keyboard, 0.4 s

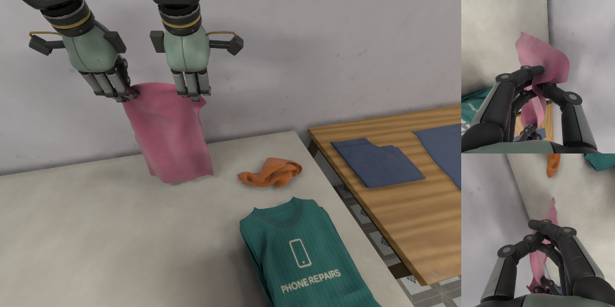R -75 223 395, -1 95 32, 0 32 -95, 0, tips 0 2 140, 23 -6 141, 0 12 148, -23 0 144. L -240 223 395, 0 94 33, 0 -33 94, 1, tips 0 5 142, 23 0 143, 0 -14 147, -23 -3 144. Base. Head 0 48. Camera 665, 0 74 67, 100 0 0

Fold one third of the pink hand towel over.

R> r8 q1 L> a1 r8 s3 x1
